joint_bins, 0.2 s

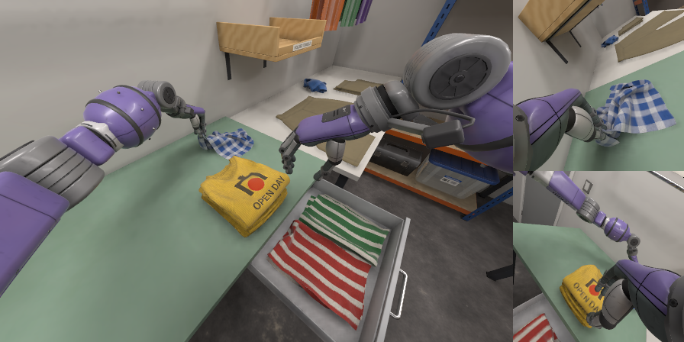R joints 106 59 -59 124 98 -67 -6, 429 -96 1008, 3 8 -100, 34 94 8, 41, tips 15 19 124, 21 75 125, 4 75 125, -13 76 121. L joints 105 26 -61 45 67 -54 -4, 755 209 888, 7 -2 -100, -95 31 -7, 0, tips 14 -40 126, 22 -50 125, 4 -49 126, -13 -47 122. Torso joints 368. Base. Head 0 45. Camera 186 0 1250, 71 0 -71, 0 -100 0

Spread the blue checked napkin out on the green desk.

128 128 128 128 128 128 128 109 128 128 128 128 128 128 128 128 128 128 128 128 130 137 130 147 124 122 140 0 128 128 128 128 128 128 128 128 128 128 128 128 128 128 128 128 128 128
